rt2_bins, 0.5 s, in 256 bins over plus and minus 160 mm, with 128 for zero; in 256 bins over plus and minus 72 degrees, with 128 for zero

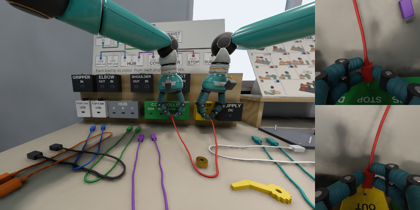R 533 -266 70, 11 6 -99, 5 100 7, 7, tips 0 -12 145, 12 12 146, -12 13 147. L 571 -136 70, 6 -11 -99, 40 91 -8, 10, tips 0 13 145, 12 -14 146, -12 -13 146. Base. Head -9 9. Camera 187 -15 169, 97 -16 -16, -16 -99 0

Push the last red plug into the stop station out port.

0 137 125 128 128 128 128 255 128 128 128 128 128 128 128 128 128 137 126 127 128 128 128 255 128 125 125 128 132 126 128 132 125 128 128 128 128 128
